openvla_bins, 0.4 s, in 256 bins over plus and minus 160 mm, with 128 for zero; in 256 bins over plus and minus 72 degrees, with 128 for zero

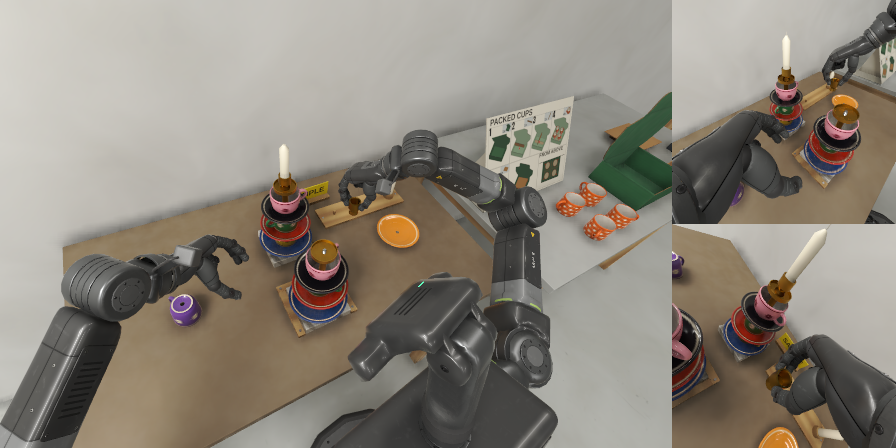R 48 -51 807, -10 64 76, -83 -48 30, 21, tips 15 29 124, 24 65 125, 7 66 125, -10 42 56, -22 42 51. L -180 93 601, 49 52 70, 9 77 -64, 60, tips 15 -9 124, 24 -84 126, 7 -84 125, -10 -41 66, -21 -39 59. Base. Camera 786, 10 -64 -76

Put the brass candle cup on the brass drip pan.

106 144 59 129 119 118 18 128 128 128 128 128 128 128 128 128 128 128 128 128 128 128 128 128 128 128 128 128 159 128 128 128 128 128 128 128 128 128 128 128 128 128 128 128 128 128 128
